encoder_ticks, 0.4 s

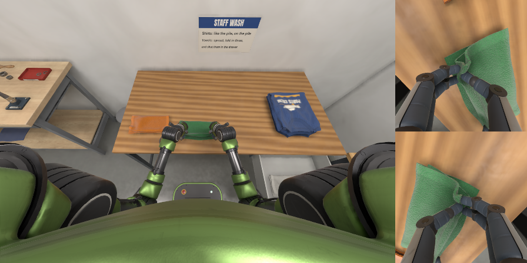R joints -14 -11 111 10 -52 160, 483 -109 859, 18 0 -98, -86 -49 -16, 0, tips 0 -6 142, 12 8 144, -12 8 145. L joints -17 -10 110 8 -51 162, 484 95 858, 19 0 -98, 85 -51 16, 1, tips 0 8 143, 12 -9 145, -12 -9 145. Torso joints 678. Base. Head 0 63. Camera 95 0 1663, 45 0 -89, 0 -100 0
1885,1926,3310,2162,1460,3869,0,0,-6,142,12,8,144,-12,8,145,1858,1933,3302,2144,1466,3888,1,0,8,143,12,-9,145,-12,-9,145,678,0,0,2048,2047,2765

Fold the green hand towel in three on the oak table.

1898,1965,3282,2182,1368,3873,0,0,5,137,12,-2,140,-12,-2,140,1872,1973,3274,2169,1372,3889,0,0,-8,135,12,4,140,-12,4,140,678,0,0,2048,2047,2765
